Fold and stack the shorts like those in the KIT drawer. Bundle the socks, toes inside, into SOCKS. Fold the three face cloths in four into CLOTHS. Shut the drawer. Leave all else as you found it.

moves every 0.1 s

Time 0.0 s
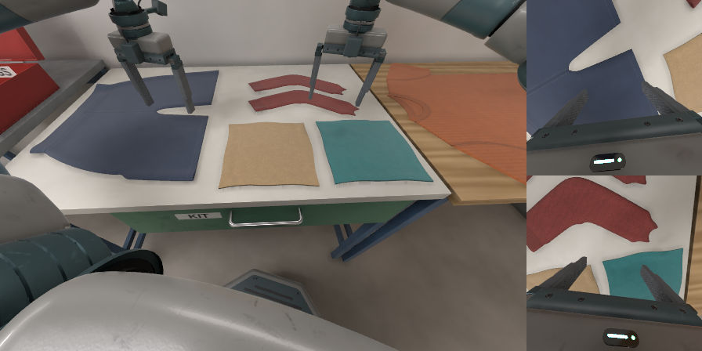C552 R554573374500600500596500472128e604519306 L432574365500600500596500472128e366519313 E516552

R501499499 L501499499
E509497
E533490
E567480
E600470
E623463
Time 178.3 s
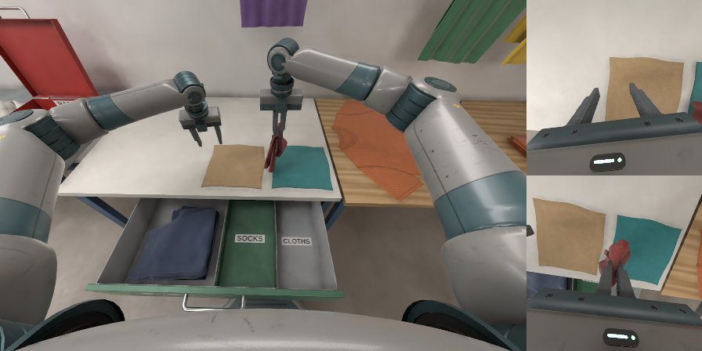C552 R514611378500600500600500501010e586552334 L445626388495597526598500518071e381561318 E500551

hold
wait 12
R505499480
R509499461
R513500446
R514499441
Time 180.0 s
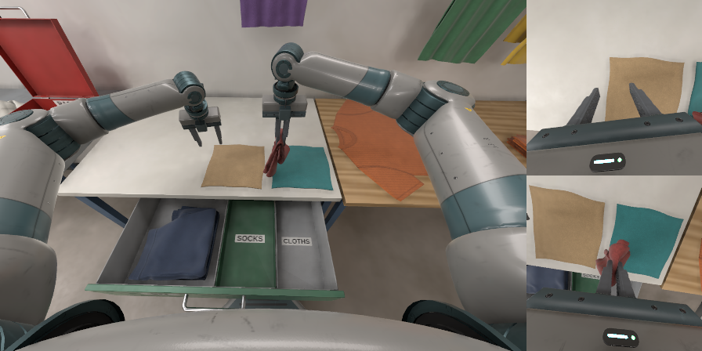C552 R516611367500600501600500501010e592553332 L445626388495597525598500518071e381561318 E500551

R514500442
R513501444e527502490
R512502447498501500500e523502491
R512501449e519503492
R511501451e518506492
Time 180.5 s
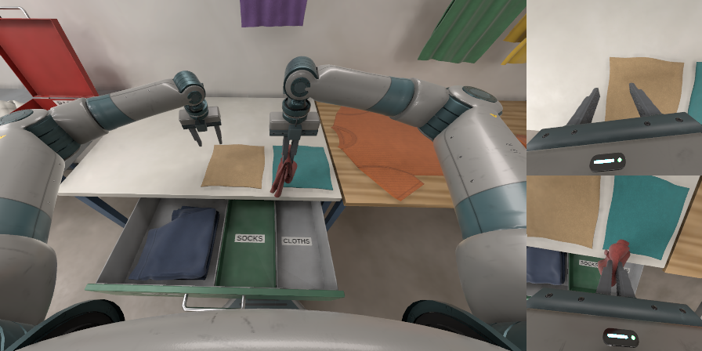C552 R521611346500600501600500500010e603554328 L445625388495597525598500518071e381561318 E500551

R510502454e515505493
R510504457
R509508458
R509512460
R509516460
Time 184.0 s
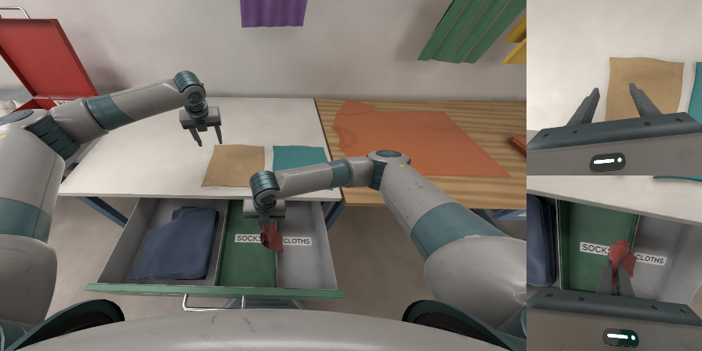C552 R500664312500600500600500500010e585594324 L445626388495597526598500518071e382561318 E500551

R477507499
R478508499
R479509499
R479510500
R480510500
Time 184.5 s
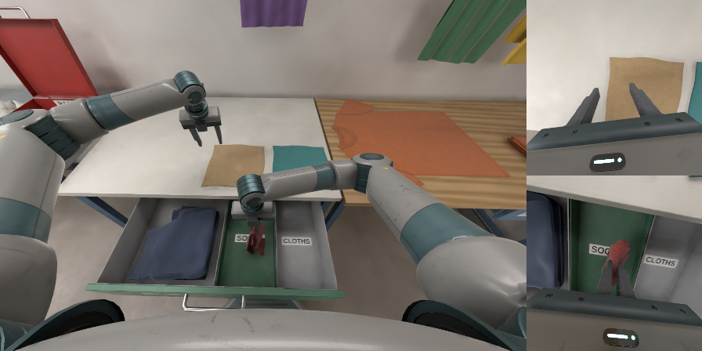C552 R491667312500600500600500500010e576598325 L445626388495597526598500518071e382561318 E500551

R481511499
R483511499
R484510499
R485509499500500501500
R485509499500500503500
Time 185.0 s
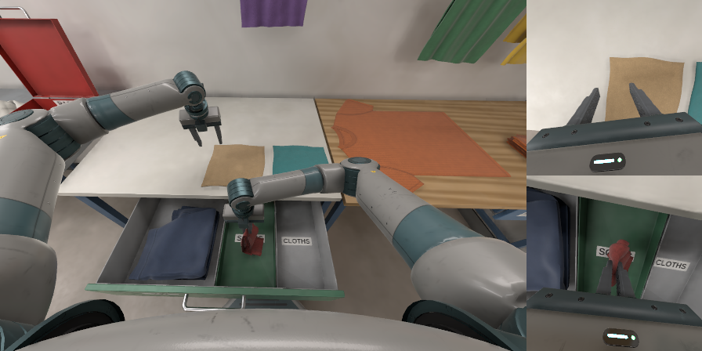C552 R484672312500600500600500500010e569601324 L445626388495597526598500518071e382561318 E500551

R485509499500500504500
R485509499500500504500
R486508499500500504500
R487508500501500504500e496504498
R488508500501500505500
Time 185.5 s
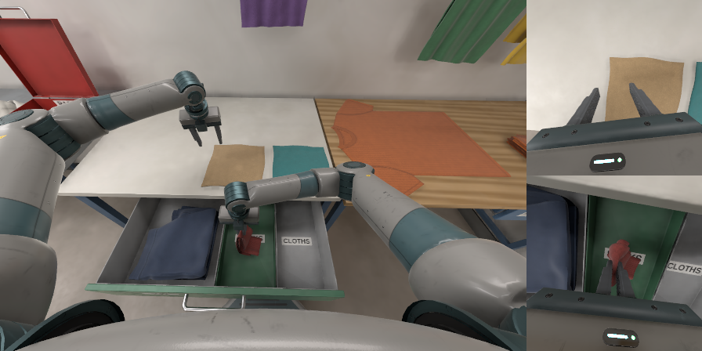C552 R478676312495600500600505500010e566604322 L446626388495597526598500518071e382561318 E500551

R490507499
R493505499500499503500
R496502499
hold
R500499499500500501500
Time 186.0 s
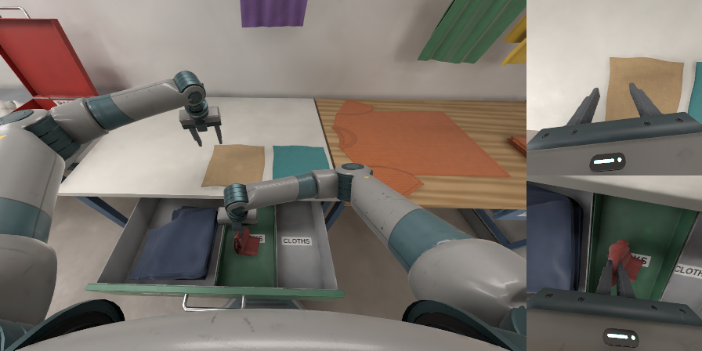C552 R476678312492600500600508500010e566605322 L446626388495597526598500518071e382561318 E500551

hold
hold
R503500499500501506500
R506501498500502511500
R508502498501502515500
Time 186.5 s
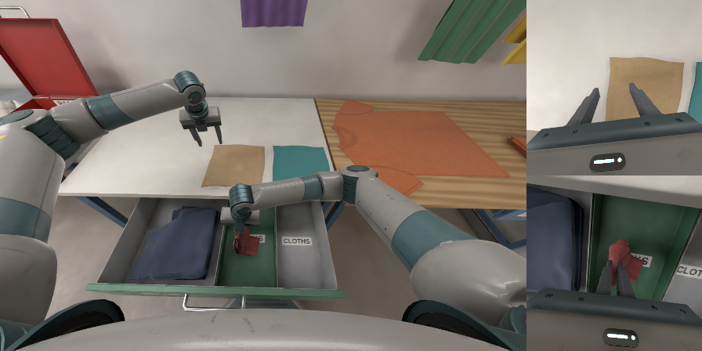C552 R477678312485599500599515499010e570606321 L446626388496597525598500518071e382561318 E500551

R509502498501502517500
R509503497501502517500
R509503498501503517500
R508503498501503517500
R507503498501503518500
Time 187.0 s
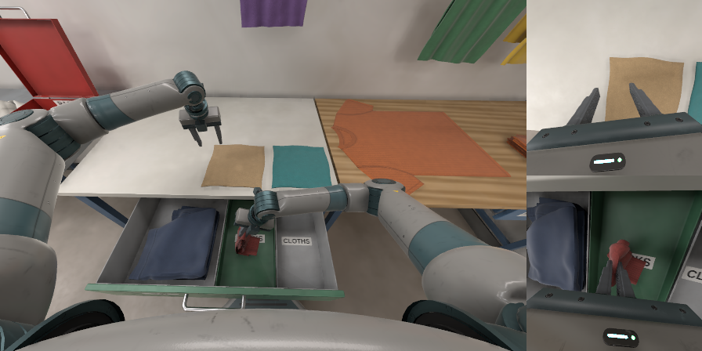C552 R480679311463593502593537496010e588612313 L445626388495597526598500518071e382561318 E500551

R507503497500502518500
R507503497501502518500e541509473
R508503498501502517500
R508504497501503516500
R507505497502503515500
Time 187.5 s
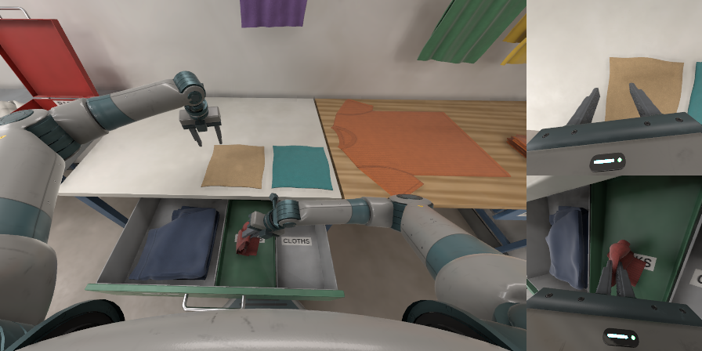C552 R483681311443582504582557493010e604616302 L445626388495597526598500518071e381561318 E500551

R507505497502503515500
R507506497502502515500
R507506497502502515500
R507507498502502515500
R506508498502503514500
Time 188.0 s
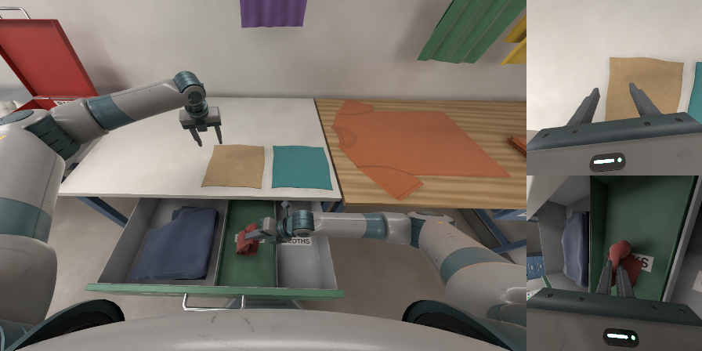C552 R485684310428569508568573493009e614620291 L445626388495597526598500518071e381561319 E500551

R506508497501503515500
R506507497501503514500
R505505498501502510500
R503503498501501506500
hold
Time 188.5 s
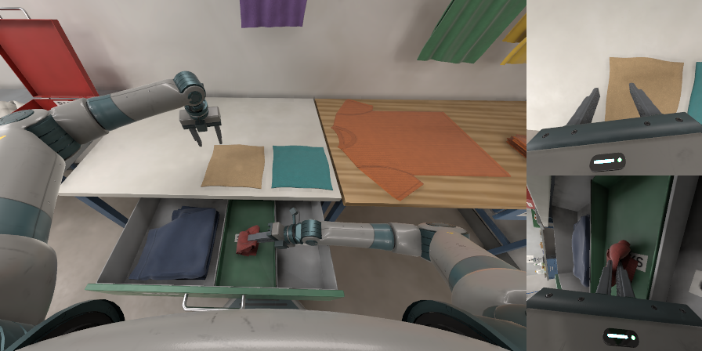C552 R487687309419558511557582492009e620621283 L445626388495597526598500518071e381561319 E500551

hold
hold
hold
R498497500500500500510
R496495500500500500519
R495494500
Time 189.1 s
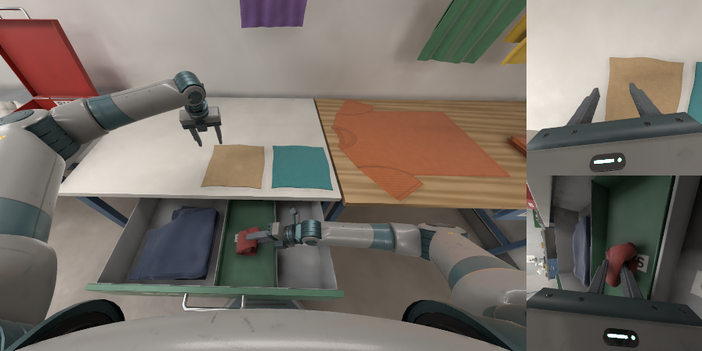C552 R486686310419557511557582492028e620622283 L445626388495597526598500518071e381561319 E500551

R496493499
R500494499500500499500
R503494498500500497503
R508495498500500496500
R511495498499500496500
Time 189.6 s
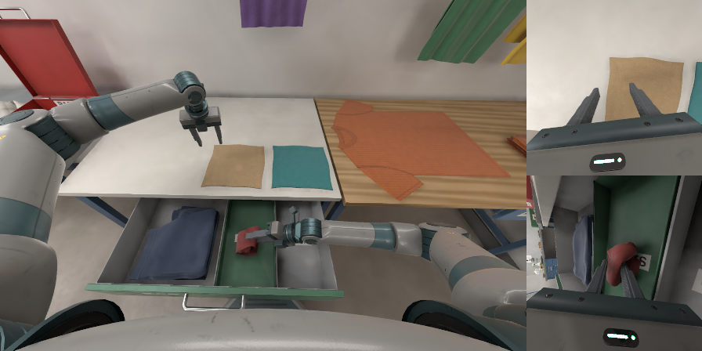C552 R487684309421560511559580492031e620621283 L445626388495597526598500518071e381561319 E500551

R514495497499500496500
R517494497499500496503
R518494496500500495500e512487503
R518492497500500496500
R517492497500500495500
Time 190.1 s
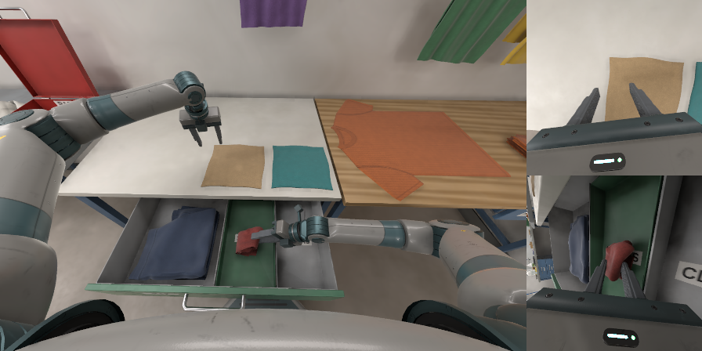C552 R494682308424564511564577491034e624617284 L445626388495597526598500518071e381561319 E500551

R515491497499500495503
R513489497499499491500
R512486497498498486500
R512480497498497482500
R512475498497497480500
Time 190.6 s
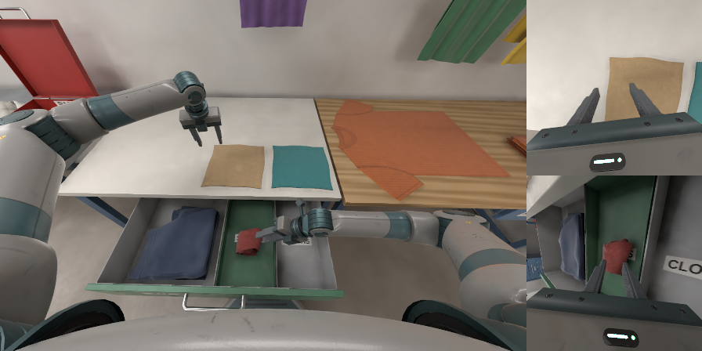C552 R498678308433574509573567491037e625612288 L445626388495597526598500518071e381561319 E500551

R512471498497497479500
R513468498498497479505
R514465498498496479500
R516462498499496480500e476466544
R517459500499496481500
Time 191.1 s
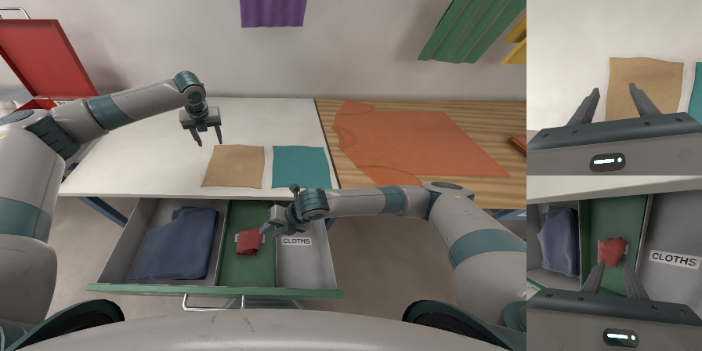C552 R504663307458591504591542493042e618603303 L445626388495597526598500518071e381561318 E500551

R518456501499496481505
R519453502499496481500
R521450503499496481500
R522447504499496481500
R522447504499496482500e478447532
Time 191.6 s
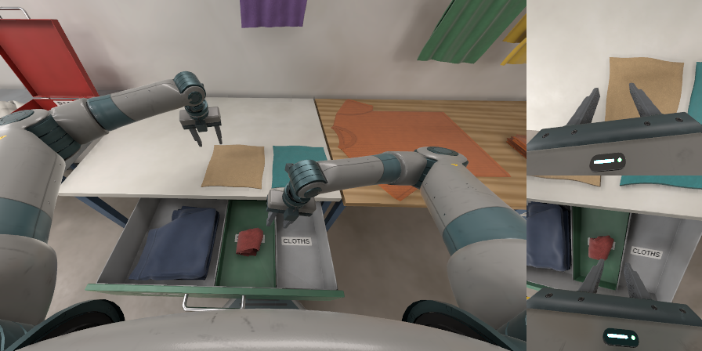C552 R513645309482598501598518498047e609586318 L445626388495597525598500518071e381561318 E500551

R516460503499497487500
R509477501499498492503
hold
hold
hold
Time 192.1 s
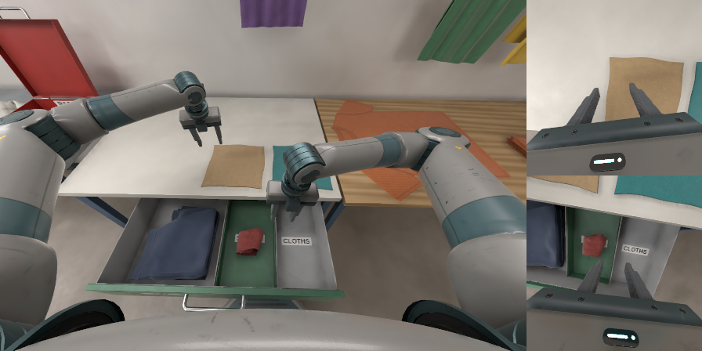C552 R516637309492600500600508500050e604576324 L445626388495597526598500518071e381561318 E500551

hold
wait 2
R498495509500494500500 L498499498499507501500
R496491518500488500504 L496499498498514502500
R494488526501484499500 L494500497497519503500
R493487529501482499505 L493500497497522503500
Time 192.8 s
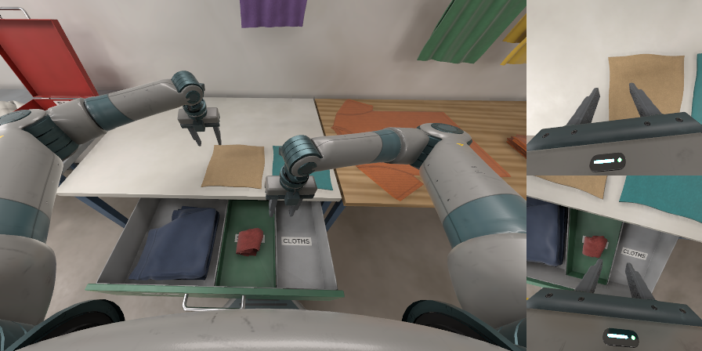C552 R515635314492600499599508510054e603573325 L444626388497597524600502507071e380561318 E500551

R492488530501481498500 L494500497496522503500
R492489530501481499500 L494500497496522503500
R492491529501481499500 L496500497496522503500
R493493530501481499504 L496501497497522503500
R493494530501481498500 L497501496497523503500
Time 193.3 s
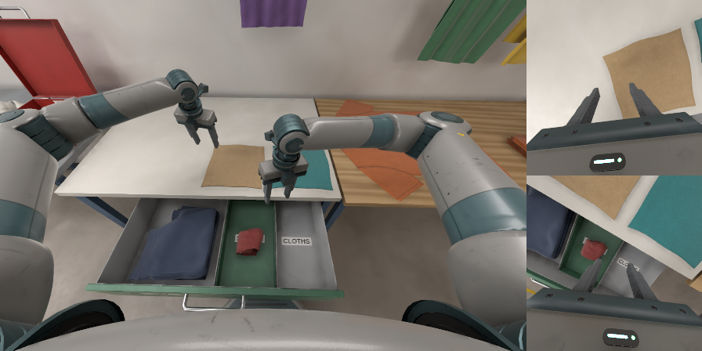C552 R511631326494600498593506536061e600567328 L442626387499598520597505476071e379560317 E500551

R492495530502481498500 L497502496497522503500
R491495530502481498500 L498502496497522503500
R491496530502481499504 L499502496496522503500e505496504
R492497530501481499500 L499502497496522503500
R492498530501481499503 L500502497497522503500
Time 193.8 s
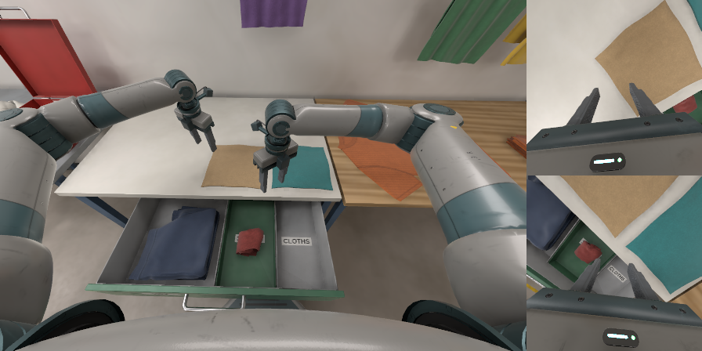C552 R508630339497600499581503559065e594564330 L441628386501599515584507447071e379559317 E500551

R492498531501481499500 L500502496497522503500
R491498531502481498500 L499502496497523503500
R491498531502481498500 L499502496496523504500
R491499531502482499500 L500503496496523503500
R490500532501481499500 L502504496497522503500
